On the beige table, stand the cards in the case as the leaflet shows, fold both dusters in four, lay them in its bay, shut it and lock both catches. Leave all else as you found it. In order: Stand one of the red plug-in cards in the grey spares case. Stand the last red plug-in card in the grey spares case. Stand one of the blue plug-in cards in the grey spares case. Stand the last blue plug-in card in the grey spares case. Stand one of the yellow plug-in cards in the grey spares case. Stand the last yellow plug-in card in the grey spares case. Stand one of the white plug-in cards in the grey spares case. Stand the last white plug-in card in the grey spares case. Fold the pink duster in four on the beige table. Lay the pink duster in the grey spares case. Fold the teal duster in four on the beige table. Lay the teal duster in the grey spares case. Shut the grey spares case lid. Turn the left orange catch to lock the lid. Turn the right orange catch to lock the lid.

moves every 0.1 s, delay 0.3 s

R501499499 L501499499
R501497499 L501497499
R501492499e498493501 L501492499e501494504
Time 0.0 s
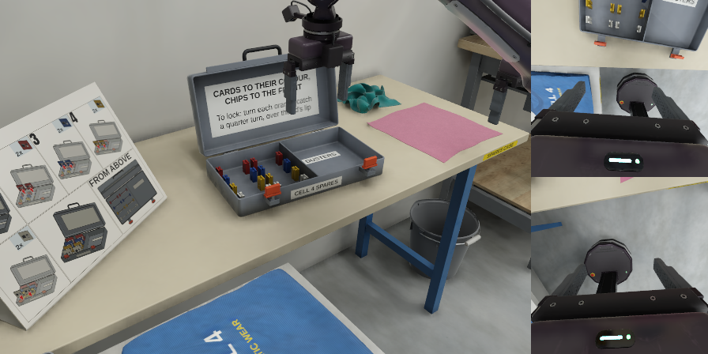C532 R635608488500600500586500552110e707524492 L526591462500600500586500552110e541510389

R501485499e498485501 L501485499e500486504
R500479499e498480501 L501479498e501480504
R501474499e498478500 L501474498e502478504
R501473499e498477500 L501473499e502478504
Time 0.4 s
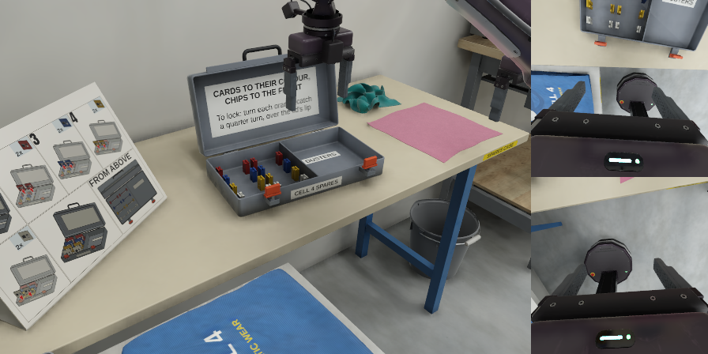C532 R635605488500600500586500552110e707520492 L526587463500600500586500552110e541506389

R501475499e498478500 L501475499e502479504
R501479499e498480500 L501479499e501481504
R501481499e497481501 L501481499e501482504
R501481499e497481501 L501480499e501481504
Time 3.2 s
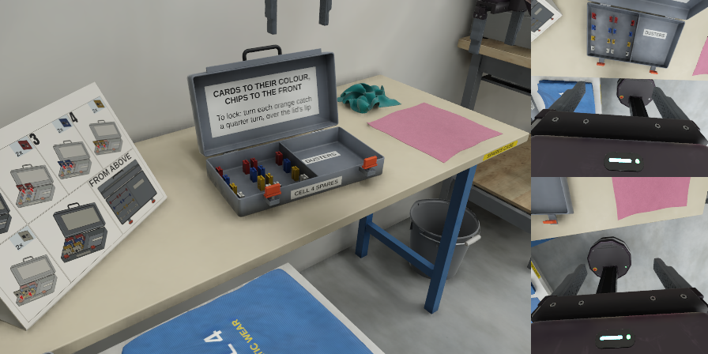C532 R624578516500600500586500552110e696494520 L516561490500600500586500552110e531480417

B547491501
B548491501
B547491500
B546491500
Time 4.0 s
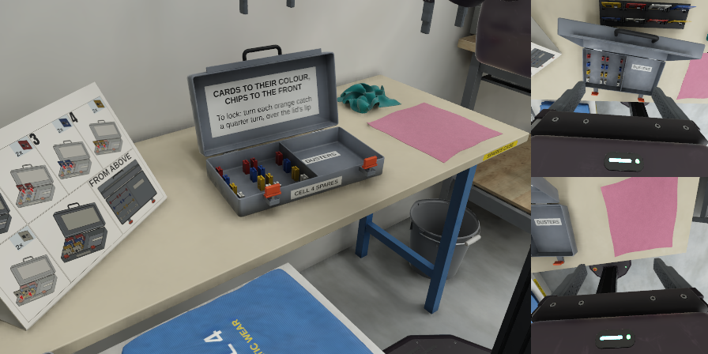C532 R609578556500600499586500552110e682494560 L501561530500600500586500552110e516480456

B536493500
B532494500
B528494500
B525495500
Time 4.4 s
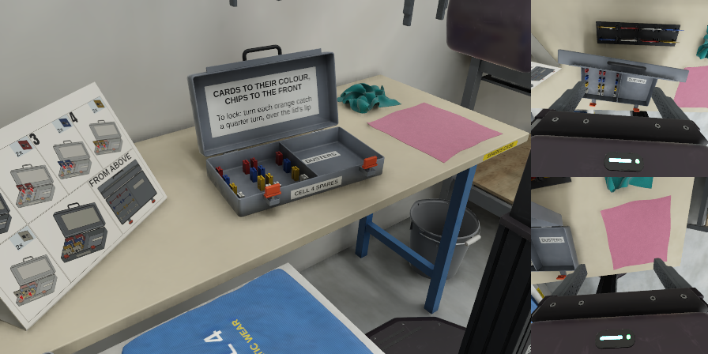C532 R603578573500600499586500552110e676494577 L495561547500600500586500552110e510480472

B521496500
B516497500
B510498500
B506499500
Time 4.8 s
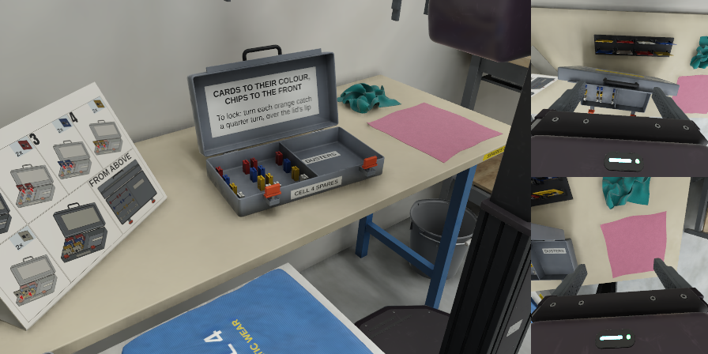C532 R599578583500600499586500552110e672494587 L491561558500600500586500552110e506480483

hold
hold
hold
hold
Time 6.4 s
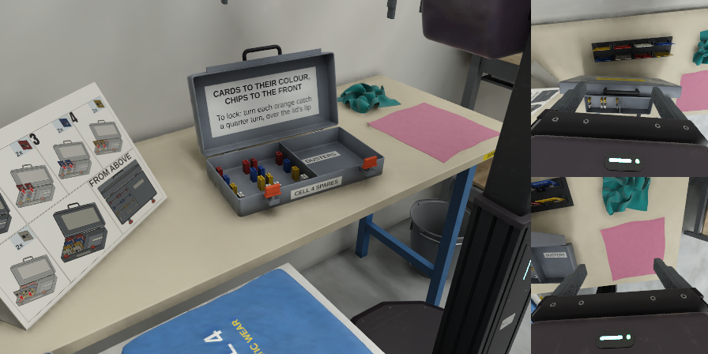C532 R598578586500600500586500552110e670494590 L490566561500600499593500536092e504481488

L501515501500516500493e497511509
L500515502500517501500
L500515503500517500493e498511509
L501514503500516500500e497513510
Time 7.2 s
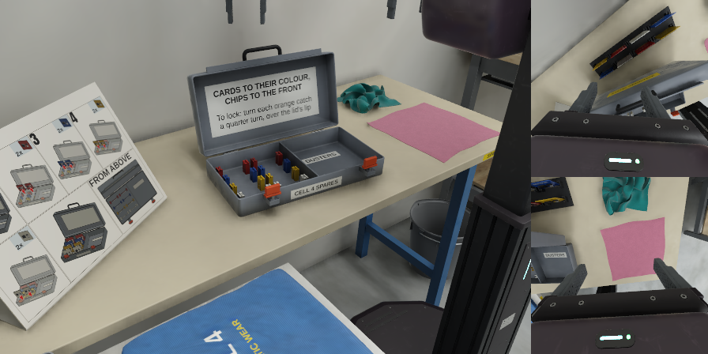C532 R598578586500600500586500552110e670494590 L489580564500600499599500486064e501489492

L501515502500516500493e500511510
L501515503500516500500e499513509
L501515503500516500493e498515508
L501514502500517500500e499513508
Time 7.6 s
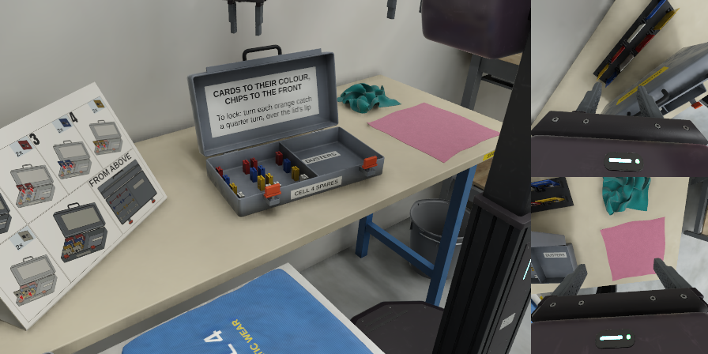C532 R598578586500600500586500552110e670494590 L489587566500600500592500462050e500493494

L500514502501517500493e500511508
L500515502501516500500e500512508
L501515501500516501493e499515508
L501515501500516501500
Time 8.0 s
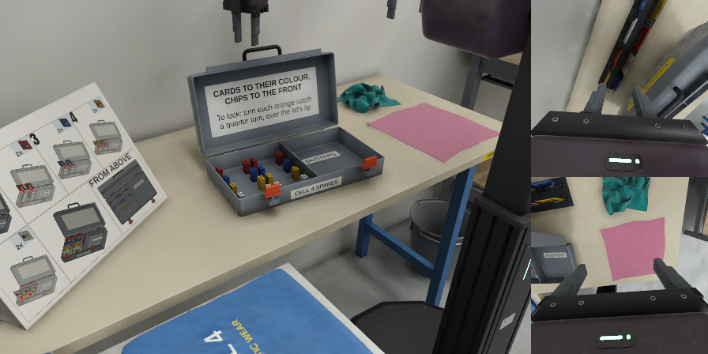C532 R598578586500600500586500552110e670494590 L489594568500600500579500439036e499499497

L500516501500515500497
R501500499 L500519501500512500500e502514510
L501522502501508500500e500519508
L501526500500504500500e500522508
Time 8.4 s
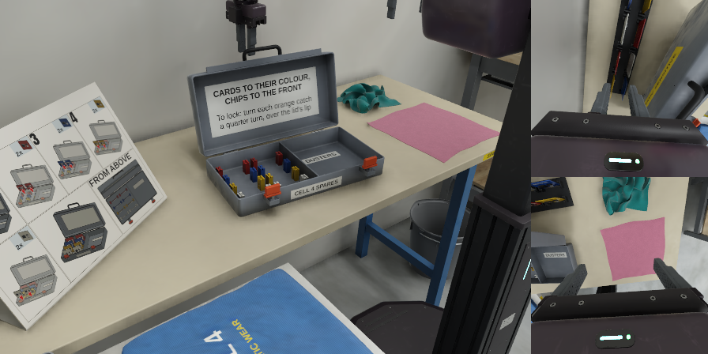C532 R598578586500600500586500552110e670494590 L489601568500600500562500422026e499503499

L500529499e501523509
L501531499e502522509
L501531500e503519509
L501530500e504518511
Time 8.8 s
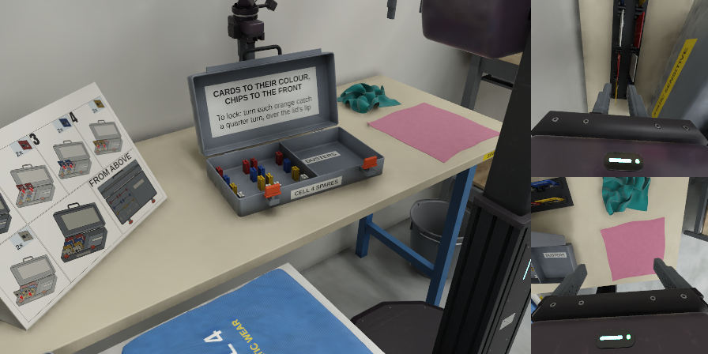C532 R598578586500600500586500552110e670494590 L489613569500600500556500417026e498512501

L501528499
L501523499
L501517498e503519504
L501508499
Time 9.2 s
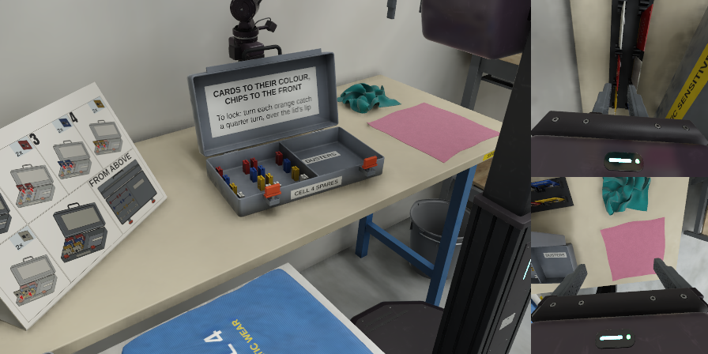C532 R598578586500600500586500552110e670494590 L489627570500600500556500417026e500520505

hold
L501498499
hold
hold
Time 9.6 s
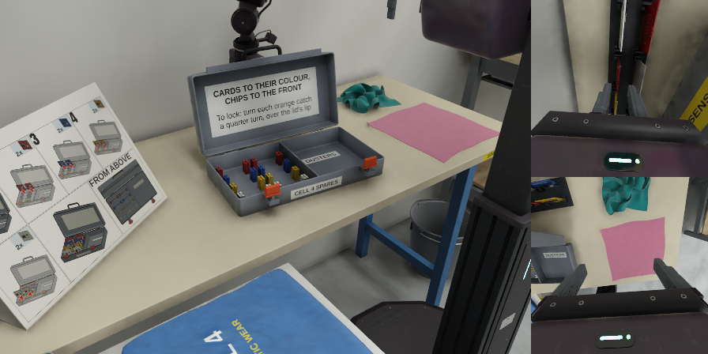C532 R598578586500600500586500552110e670494590 L489631570500600500556500417026e500524505

hold
L501499498
L502498497
hold
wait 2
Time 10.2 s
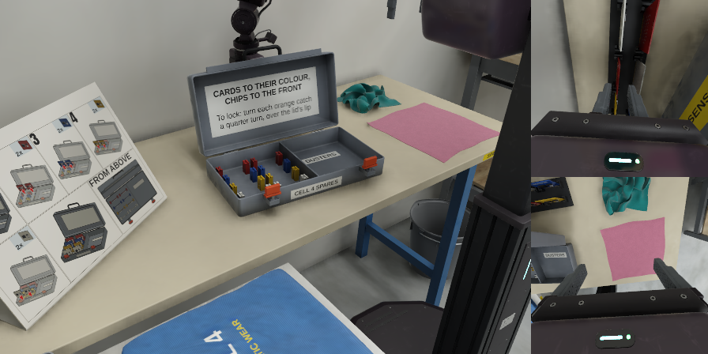C532 R598579586500600500586500552110e670494590 L489631569500600500556500417026e500524504

L500503500
L500507501
L501510501
L500512501
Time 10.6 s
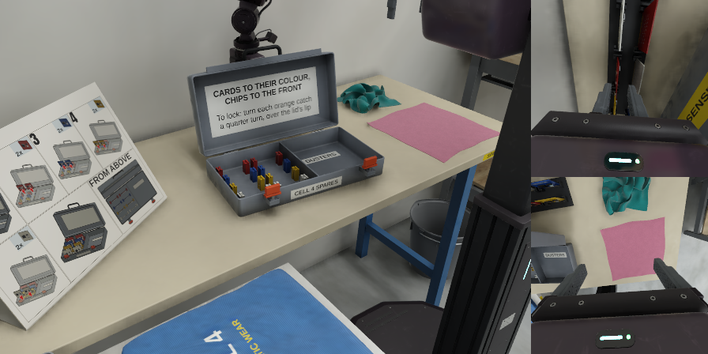C532 R598578586500600500586500552110e670494590 L489632569500600500556500417026e500524505

L500514501
L501514499
L501511499
L501508499
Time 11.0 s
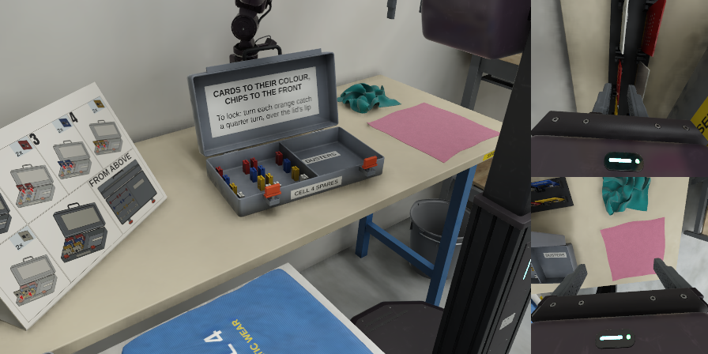C532 R598578586500600500586500552110e670494590 L489637570500600500556500417026e502528507

hold
L501500498
hold
hold
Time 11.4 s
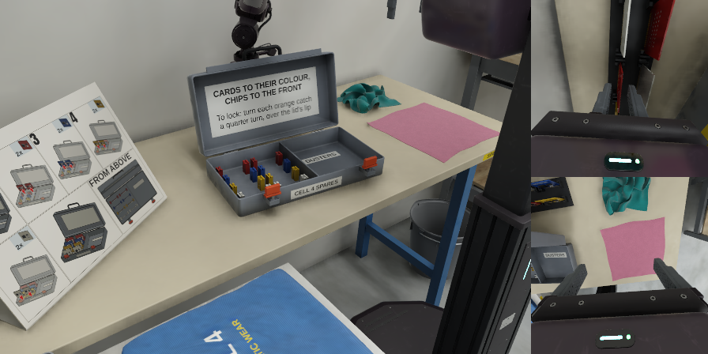C532 R598578586500600500586500552110e670494590 L489641570500600500556500417026e503531508

L501499498501500500495
hold
L500499499500500500500
hold
L501499499500500500495
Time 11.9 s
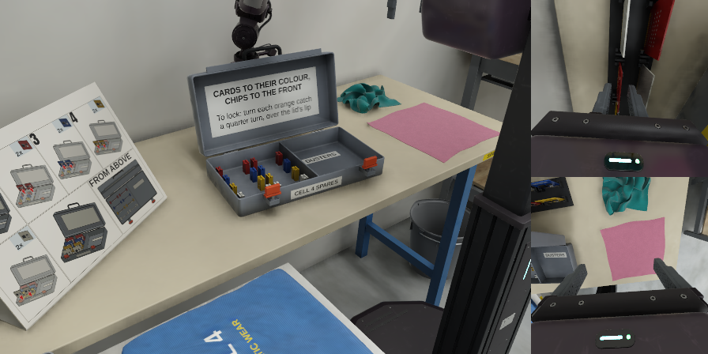C532 R598578586500600500586500552110e670494590 L489641570500600500556500417026e502531507

hold
L501499498500500500495
hold
L501499499500500500497
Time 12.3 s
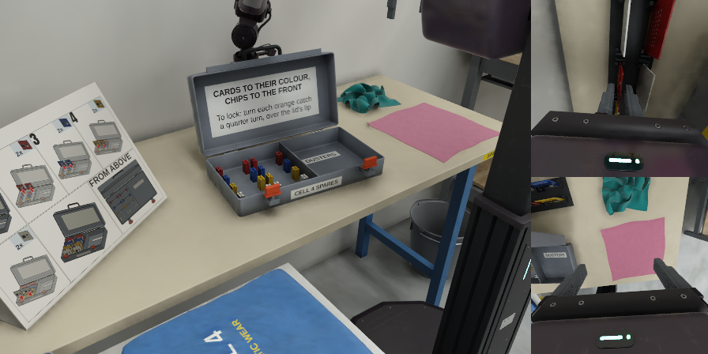C532 R598578586500600500586500552110e670494590 L489641570500600500556500417016e502531508

L501499499
L501499499500500500497
hold
hold
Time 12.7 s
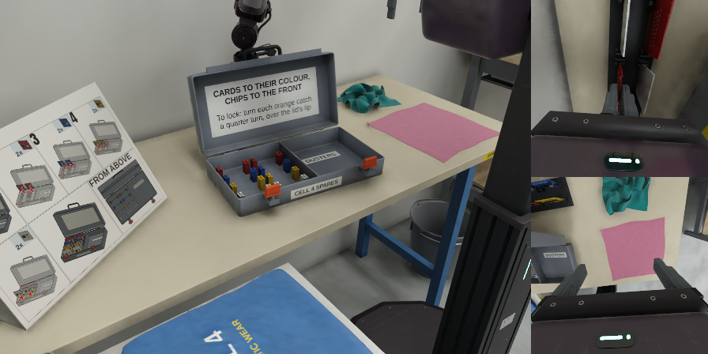C532 R598578586500600500586500552110e670494590 L489641570500600500556500417007e502531508

hold
L502495498500500500497
L502491498
L501486498
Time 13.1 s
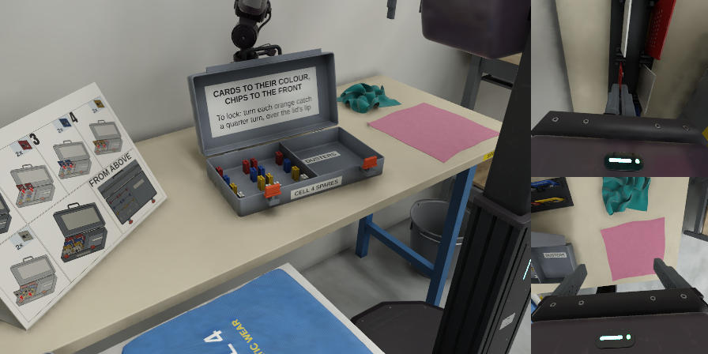C532 R598579586500600500586500552110e670494590 L488641570500600500556500417001e502531508

L501482497
L501478497
L501473498
L500463500
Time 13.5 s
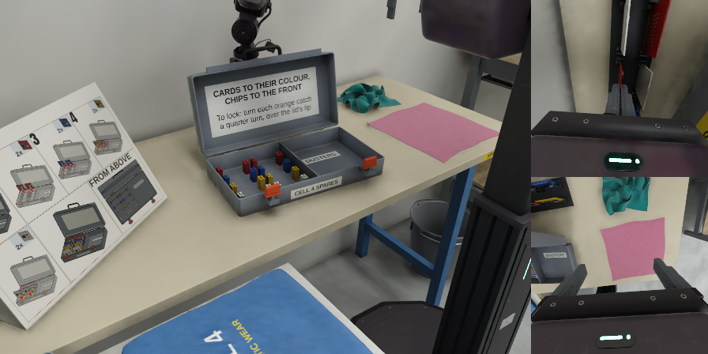C532 R598579586500600499586500552110e670494590 L489636570500600501556500417001e501528506

L500455500e497475496
L501451499e499473496
L501451498
L502451498
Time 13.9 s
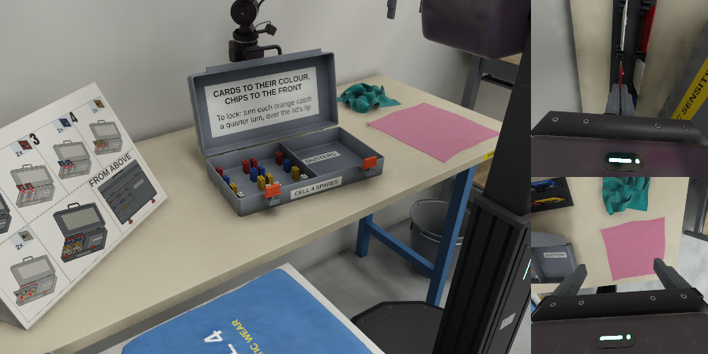C532 R598578586500600499586500552110e670494590 L489621570500600501556501417001e498519502

L501451498
L501452499e505477500
L501452499e509471502
L502454497e510470501
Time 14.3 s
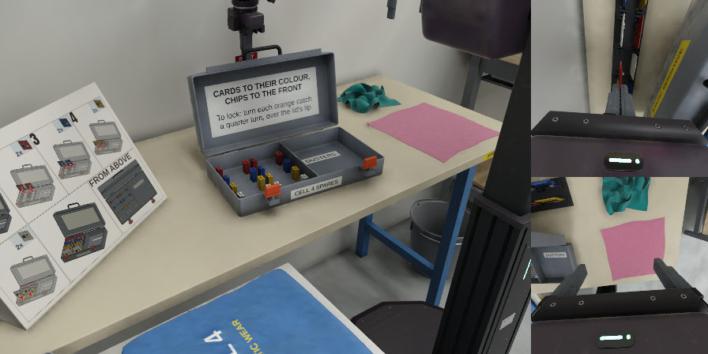C532 R598578586500600500586500552110e670494590 L489599570500600501556501417001e497508498

L504455495e511470499
L506462489e508474493
L509470482500501500500e505477487
L513480474500502500500e499483479
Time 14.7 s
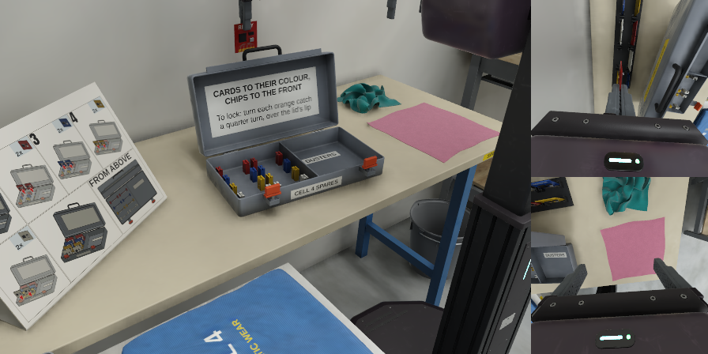C532 R598578586500600499586500552110e670494590 L489578569500600501556500417001e501494496

L517487467500503500500
L520493461500504500500
L522497458500504500500e495493466
L523500457499503500500e497494466
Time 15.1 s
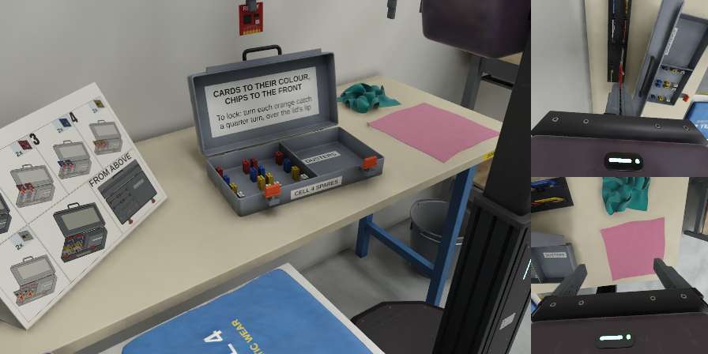C532 R598578586500600499586500552110e670494590 L495569559500600501554501416001e500486484

L523501458499503500500e495502467
L518504460500504500500e493509469
L512509463500503500500e493512471
L504516466499502499500
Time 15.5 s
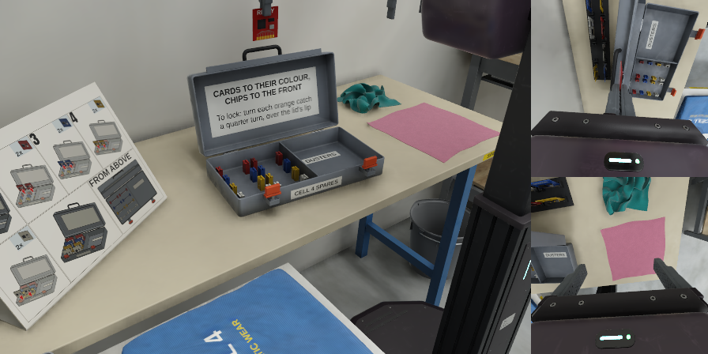C532 R598578586500600499586500552110e670494590 L504568540499600501549501413001e497485467

L496521470
L488527474
L482533477
L479536479
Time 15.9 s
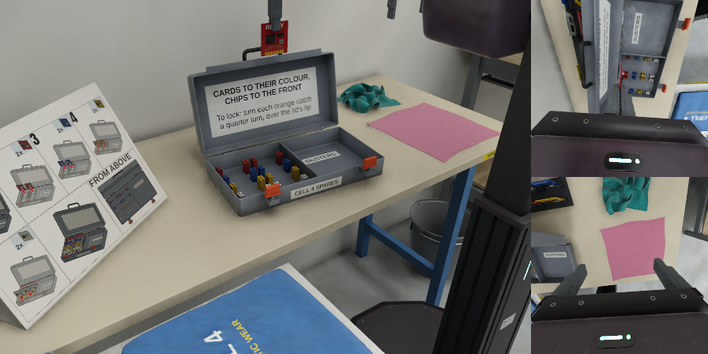C532 R598578586500600500586500552110e670494590 L506575525500600500546500411001e494493454

L478535479
L479535479e498529484
L479536480e499532484
L479536480e500529485
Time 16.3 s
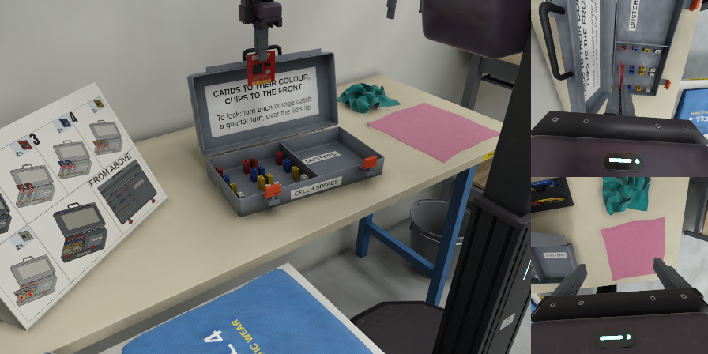C532 R598578586500600499586500552110e670494590 L497591516501600500546500411001e492505445

L479535481e501522488
L484534484e500515494
L489533489e499510499
L495532495e497506505
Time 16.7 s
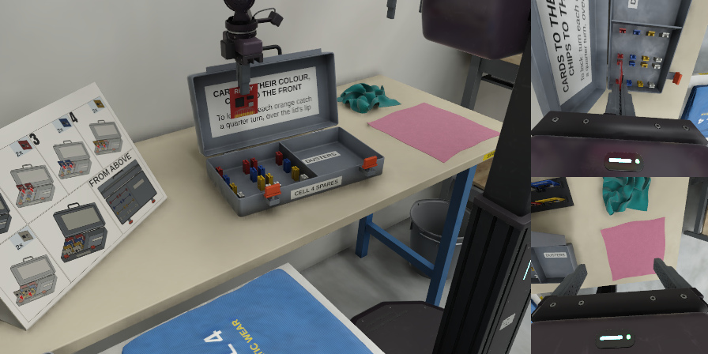C532 R598578586500600500586500552110e670494590 L487608507501600500546500411001e492518437

L499531499e495504509
Re498500501 L501524499e497505509
L502516499e498505507
L502509499
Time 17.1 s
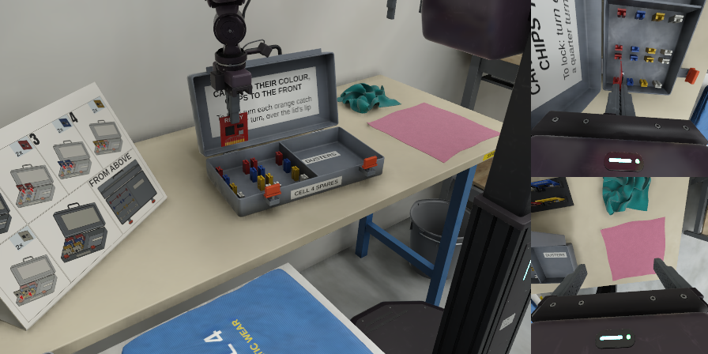C532 R598579586500600500586500552110e670494590 L483623504500600500546500411001e491521438

hold
L502498500
L502498500
hold
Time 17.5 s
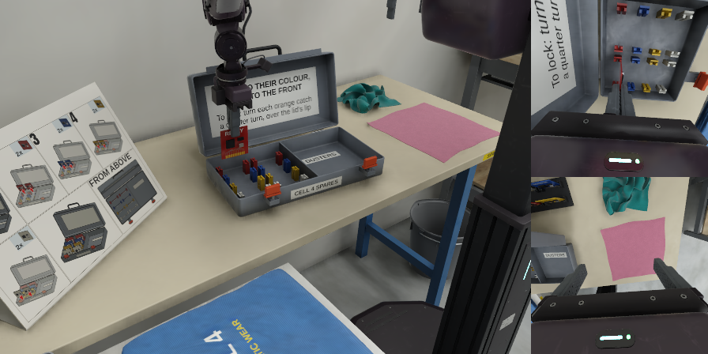C532 R598578586500600500586500552110e670494590 L483628504500600500546500411001e491523439

hold
hold
L502499501
hold
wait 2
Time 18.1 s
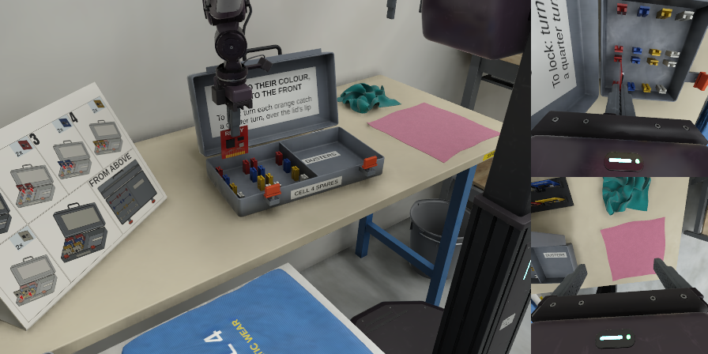C532 R598578586500600500586500552110e670494590 L483628504500600500546500411001e491523440

L499503500
L497507500
L497509501
L498509501
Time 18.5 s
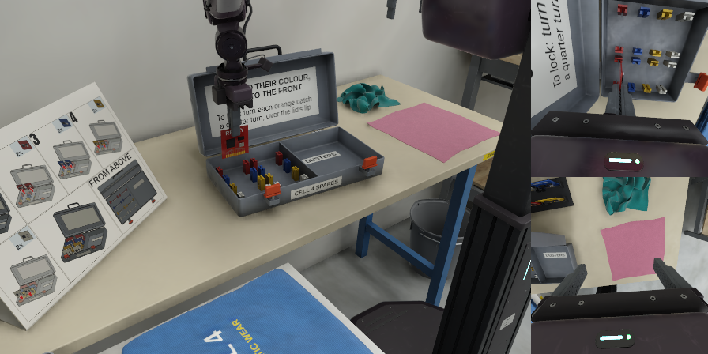C532 R598578586500600500586500552110e670494590 L483628505500600500546500411001e491523440

L499508500
L500507500
hold
L502500499
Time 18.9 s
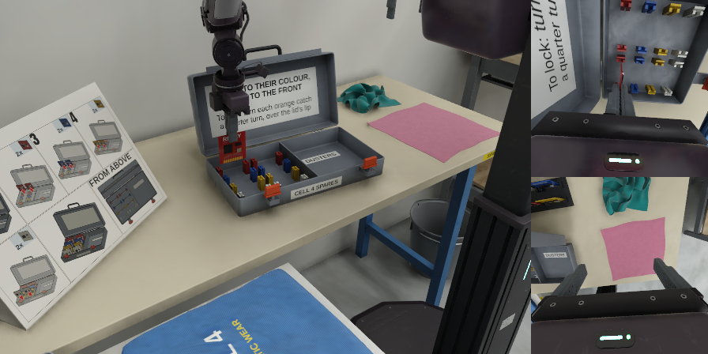C532 R598578586500600500586500552110e670494590 L481633505500600500546500411001e490523443

hold
hold
L501500500
L501501500
